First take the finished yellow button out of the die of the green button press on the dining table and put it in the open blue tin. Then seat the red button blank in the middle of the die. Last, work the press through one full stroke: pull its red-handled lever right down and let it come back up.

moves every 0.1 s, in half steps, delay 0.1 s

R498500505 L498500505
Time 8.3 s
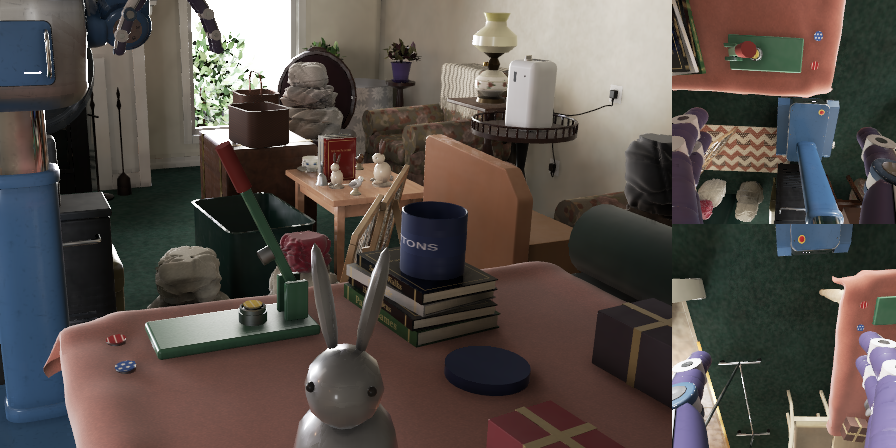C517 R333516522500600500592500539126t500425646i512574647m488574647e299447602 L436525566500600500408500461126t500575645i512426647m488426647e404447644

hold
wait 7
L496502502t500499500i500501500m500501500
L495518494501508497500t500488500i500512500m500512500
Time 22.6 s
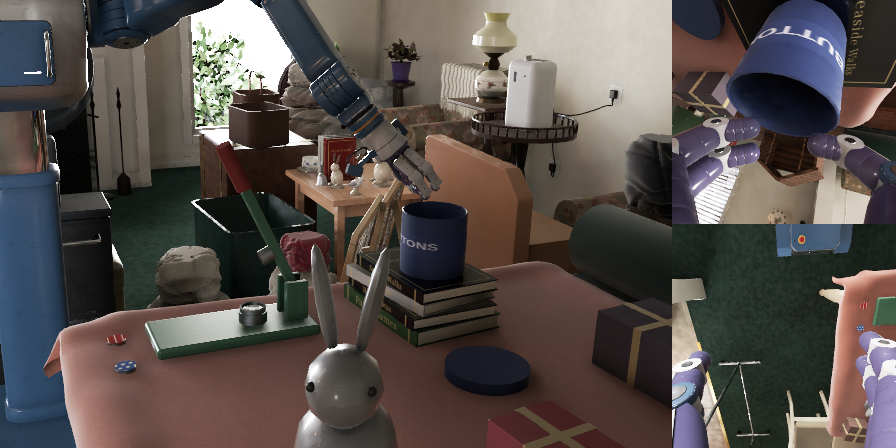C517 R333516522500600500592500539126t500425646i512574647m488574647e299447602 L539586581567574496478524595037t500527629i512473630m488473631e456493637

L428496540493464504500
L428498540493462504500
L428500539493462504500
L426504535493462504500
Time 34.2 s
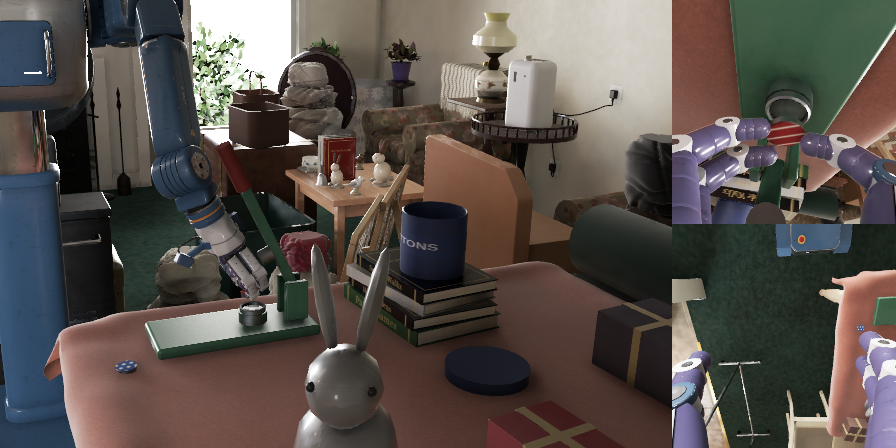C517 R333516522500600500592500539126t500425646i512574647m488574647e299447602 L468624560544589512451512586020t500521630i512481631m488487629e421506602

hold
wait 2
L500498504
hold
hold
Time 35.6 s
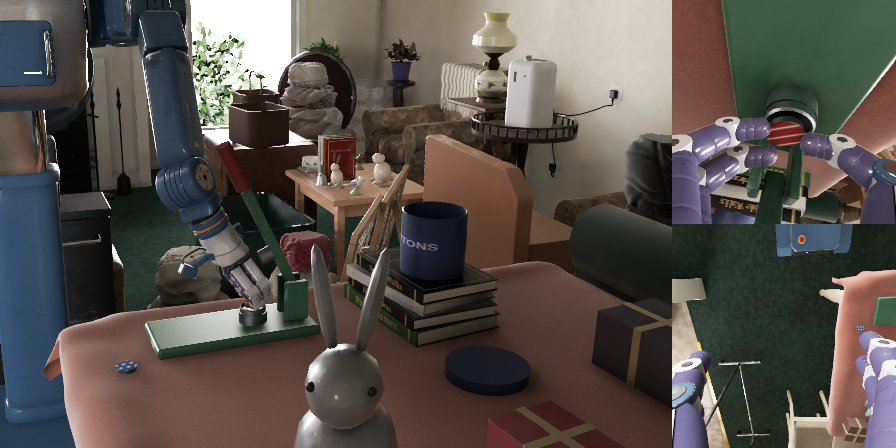C517 R333516522500600500592500539126t500425646i512574647m488574647e299447602 L469629559544589513451512586020t500521630i512481631m488487629e422511602

Lt500497499i500504499
Lt500499500i500501500
Lt500501500i500499500m500499500
Lt500503500i500497500m500496500
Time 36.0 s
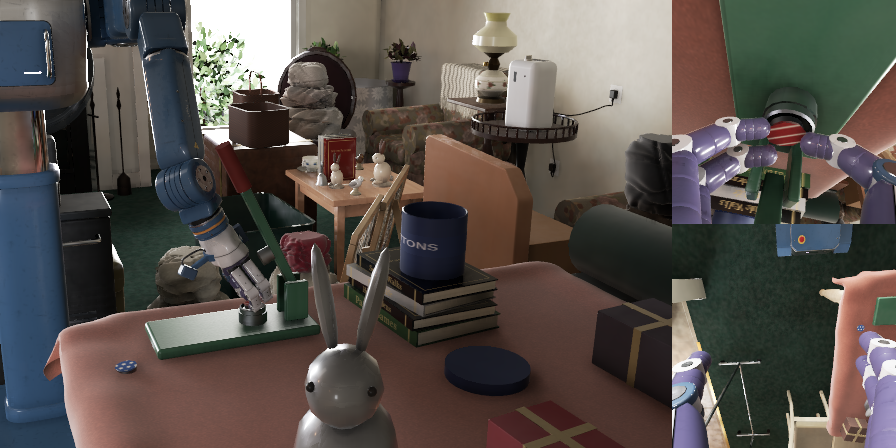C517 R333516522500600500592500539126t500425646i512574647m488574647e299447602 L469629559544589512451512586021t500522630i512481631m488487629e422511602

Lt500506499i500495499m500494500
Lt500504500i500495500m500490501
Lt500502500
Lm500494501
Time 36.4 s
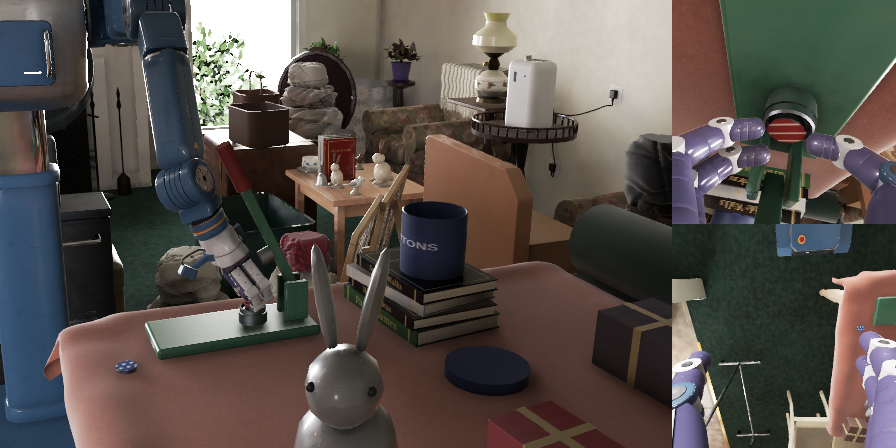C517 R333516522500600500592500539126t500425646i512574647m488574647e299447602 L469629559544589512451512586031t500526630i512477631m488480629e422511602

Lt500499500
hold
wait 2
L500488504
L497478504498500501500t500503500i500496500m500496501
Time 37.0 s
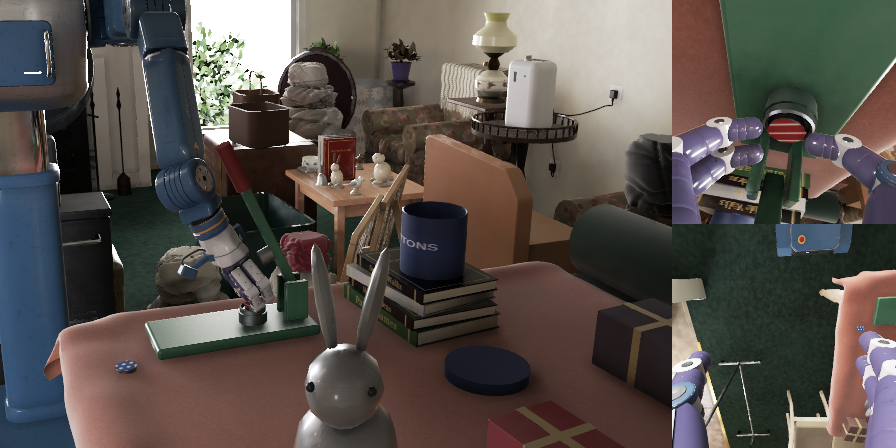C517 R333516522500600500592500539126t500425646i512574647m488574647e299447602 L469629559544589512451512586033t500526630i512476631m488476630e422511602

L487470497
L478466487497502504500t500503500m500497500
L462454470495504512500
L453442456493504517500
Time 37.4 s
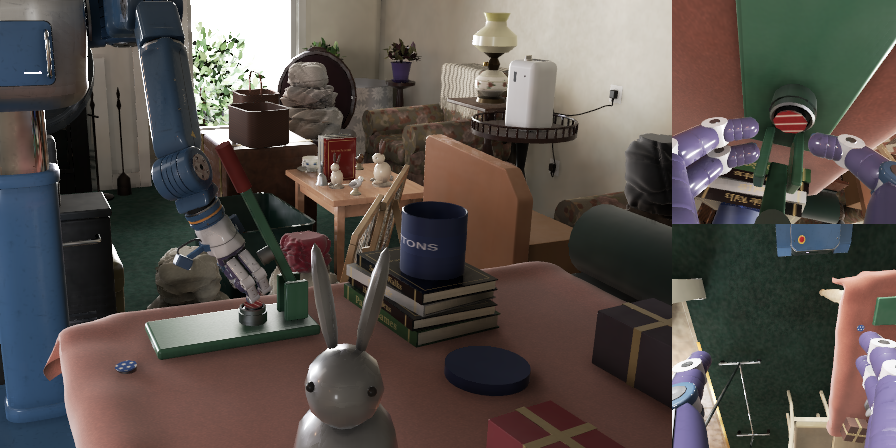C517 R333516522500600500592500539126t500425646i512574647m488574647e299447602 L466623556541590510452512587039t500529630i512472631m488473631e420504602

L449432452490504521500
L446424451488506526500
L450420458488506530500
L455416464488506533500
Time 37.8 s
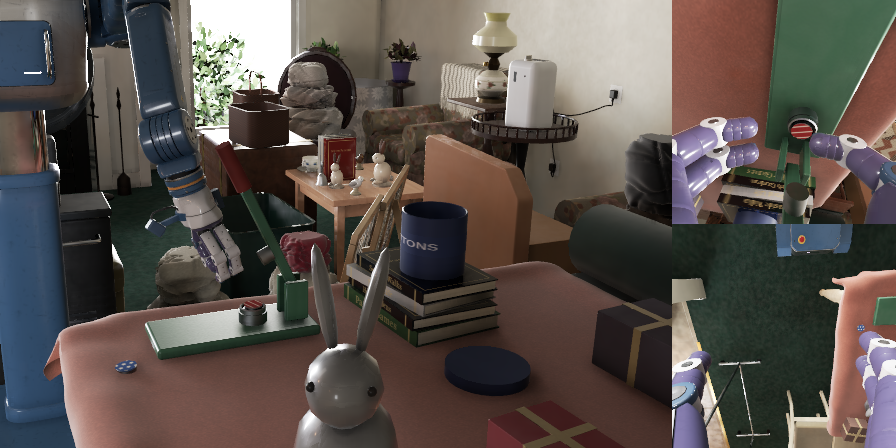C517 R333516522500600500592500539126t500425646i512574647m488574647e299447602 L454608545526597502453511588040t500529630i512472631m488472630e416493604

L462414474487506536500
L469416487487506536500
L477414494487506536500
L484416504487506536500
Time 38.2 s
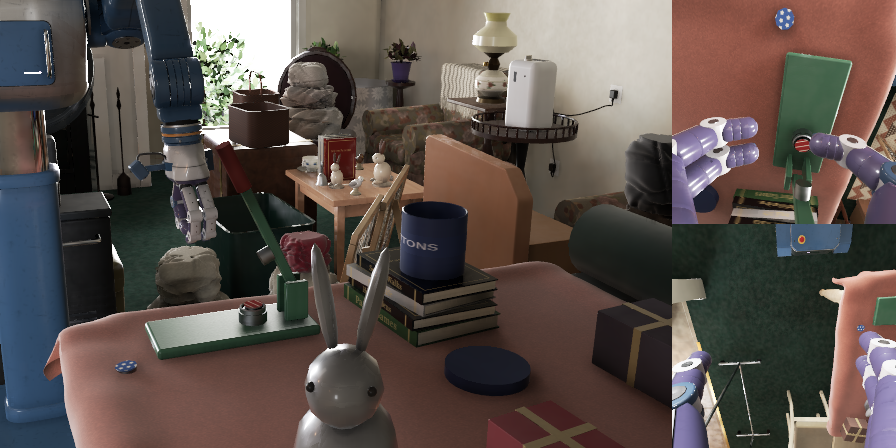C517 R333516522500600500592500539126t500425646i512574647m488574647e299447602 L446590539501600492455507589040t500529630i512472631m488472630e419482610

L493414513488506538500
L501416520488506538500
L512420528488504535500
L522424538488504535500
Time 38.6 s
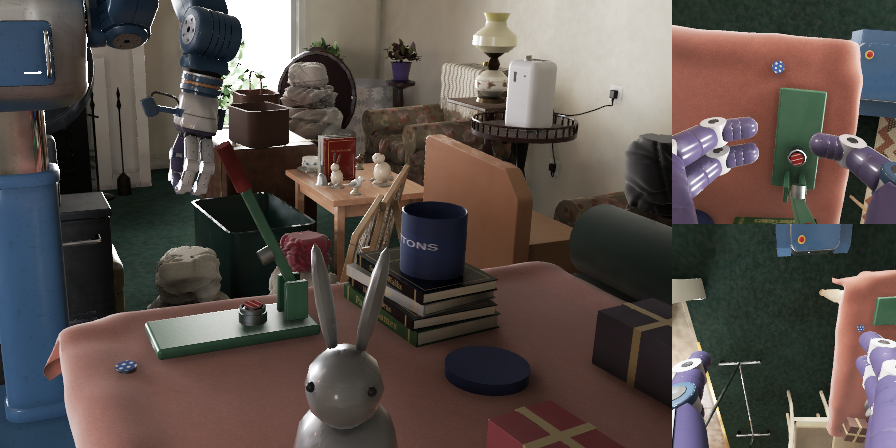C517 R333516522500600500592500539126t500425646i512574647m488574647e299447602 L444574540477596484457505590040t500529630i512472631m488472630e425476618

L530428547488504535500
L537436555491502531500
L534456550494502523500
L528472538496502515500
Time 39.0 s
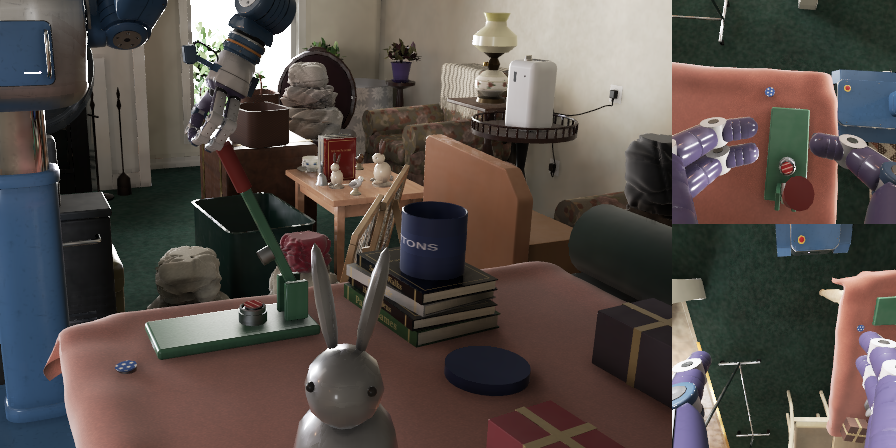C517 R333516522500600500592500539126t500425646i512574647m488574647e299447602 L451557550452585477459502591040t500529630i512472631m488472630e440473632

L513486521499500507500
L503494510
L498498505
hold
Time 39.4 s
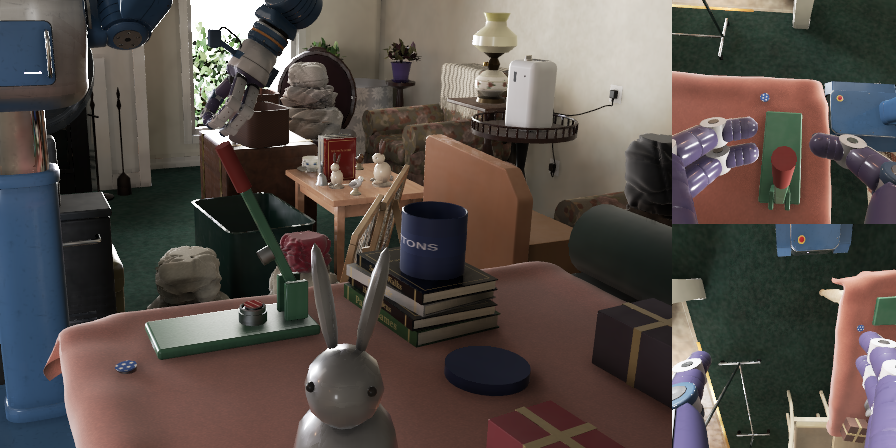C517 R333516522500600500592500539126t500425646i512574647m488574647e299447602 L453555553447582476460501592040t500529630i512472631m488472630e442474634

hold
hold
L508520512
L517544516
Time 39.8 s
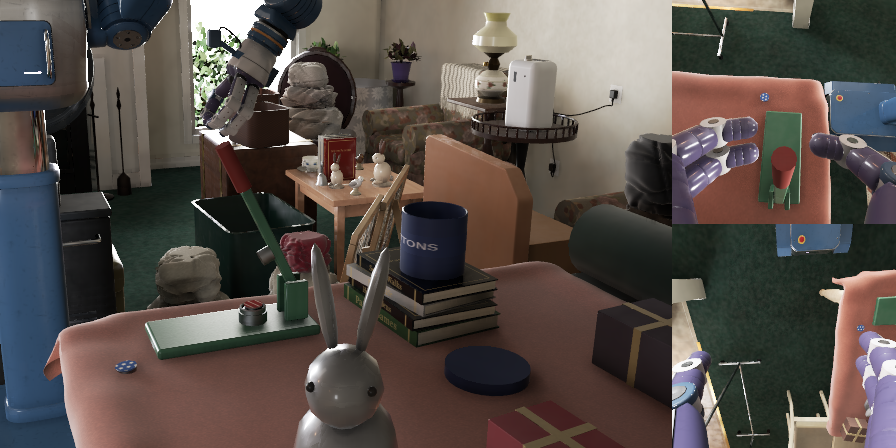C517 R333516522500600500592500539126t500425646i512574647m488574647e299447602 L453555553447582477460501592040t500529630i512472631m488472630e442474634

L524558517501500502500
L527560518
L524552517
L519540515
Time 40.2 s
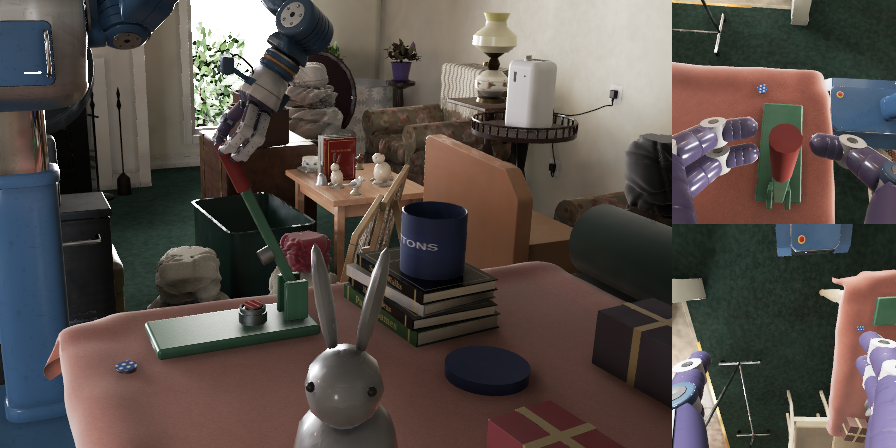C517 R333516522500600500592500539126t500425646i512574647m488574647e299447602 L459568555446581477461500592040t500529630i512472631m488472630e447483632

L508520512
hold
hold
Lt500493500i500506500m500506500
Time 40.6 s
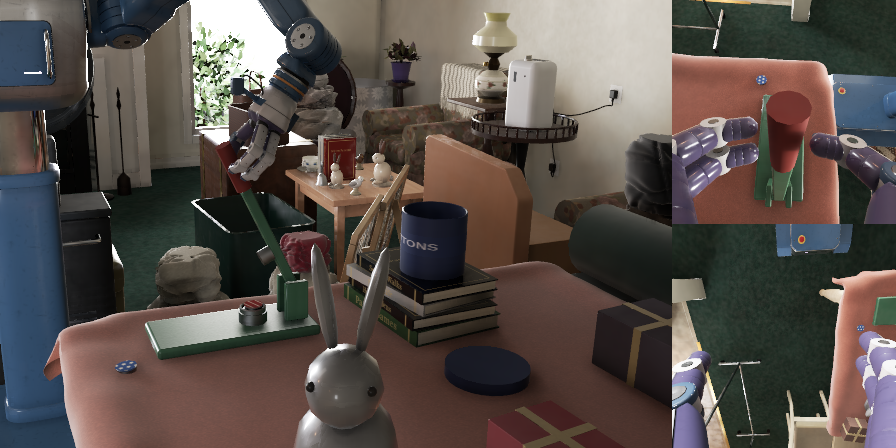C517 R333516522500600500592500539126t500425646i512574647m488574647e299447602 L461573556446581477461500592040t500529630i512472631m488472630e448485631

Li500512500m500512500
hold
Li500506500m500505500
Li500503499m500503500
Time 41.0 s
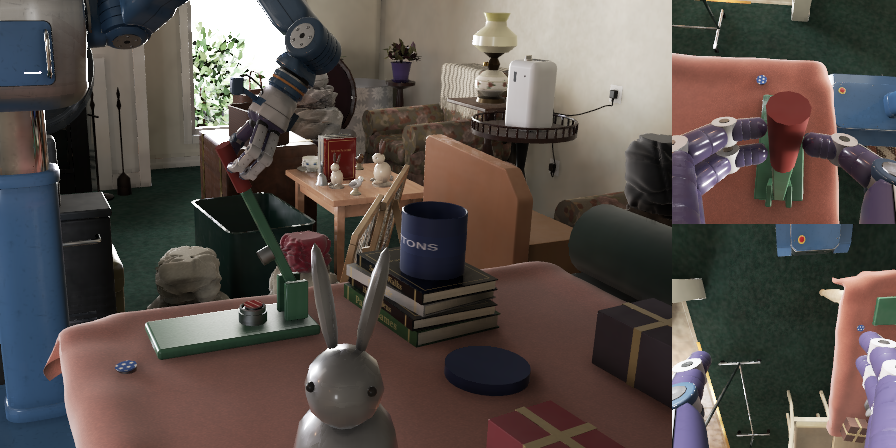C517 R333516522500600500592500539126t500425646i512574647m488574647e299447602 L461573556447581477461500592025t500523630i512481631m488481631e448485632

Lt500503499i500501499m500501499
Lt500501499i500503499m500502499
Lt500498498i500504498m500504498
Li500505498
Lt500495498i500506498m500506498
